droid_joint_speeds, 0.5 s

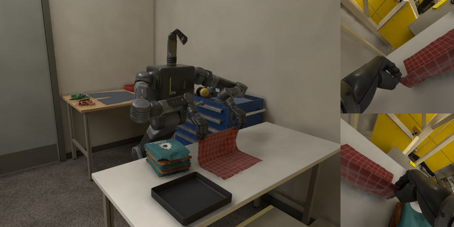R joints 72 36 -89 132 29 -96 92, 390 -81 958, 10 0 -99, 99 0 10, 0, tips 15 46 121, 21 56 126, 4 54 124, -13 50 122, -28 52 109. L joints 52 60 -68 137 27 -86 78, 392 215 955, 10 1 -99, -99 -10 -10, 0, tips 16 -46 121, 21 -54 124, 4 -55 124, -12 -51 121, -28 -53 109. Torso joints 343. Base. Camera 1322 -999 1482, -77 57 -29, 60 80 2

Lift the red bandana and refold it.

[-0.09, 0.00, -0.04, 0.00, -0.04, 0.01, 0.03, 1.00, 0.000, 0.000, 0.000, 0.000, 0.000, 0.000, 0.000, 0.000, 0.000, 0.000, 0.000, 0.000, 0.000, 0.000, 0.000, -0.10, 0.02, -0.04, 0.01, -0.05, 0.04, 0.03, 1.00, 0.000, 0.000, 0.000, 0.000, 0.000, 0.000, 0.000, 0.000, 0.000, 0.000, 0.000, 0.000, 0.000, 0.000, 0.000, 0.000, 0.000, 0.000, 0.000]
